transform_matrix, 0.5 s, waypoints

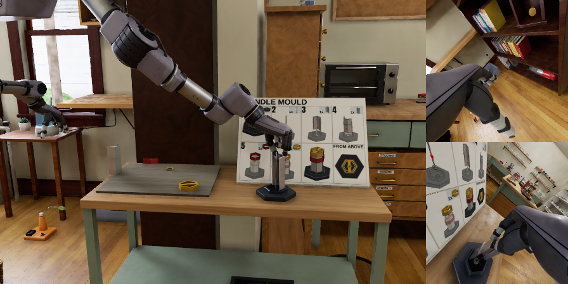R 277 -785 119, 4 -13 -99, 36 -92 14, 0, tips 15 40 124, 21 52 126, 5 45 63, -12 43 56, -28 40 51. L 299 223 95, 0 0 -100, -100 0 0, 96, tips 15 12 123, 26 -105 124, 5 -106 125, -16 -106 122, -40 -102 103. Base. Camera -806 -1152 443, 85 47 -24, 48 -88 -2
right matrix: 0.932 0.362 0.038 0.277 0.363 -0.922 -0.134 -0.785 -0.013 0.139 -0.990 0.119; gripper: 0.000; thumb: 0.015 0.040 0.124; index: 0.021 0.052 0.126; middle: 0.005 0.045 0.063; ring: -0.012 0.043 0.056; little: -0.028 0.040 0.051
left matrix: 0.000 -1.000 0.000 0.299 -1.000 0.000 -0.001 0.223 0.001 0.000 -1.000 0.095; gripper: 0.096; thumb: 0.015 0.012 0.123; index: 0.026 -0.105 0.124; middle: 0.005 -0.106 0.125; ring: -0.016 -0.106 0.122; little: -0.040 -0.102 0.103
base: 0.000 0.000 0.000

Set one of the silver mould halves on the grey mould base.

right matrix: 0.928 0.373 0.016 0.280 0.372 -0.920 -0.122 -0.786 -0.030 0.119 -0.992 0.113; thumb: 0.018 0.049 0.122; index: 0.020 0.042 0.122; ring: -0.012 0.043 0.055; little: -0.027 0.040 0.051
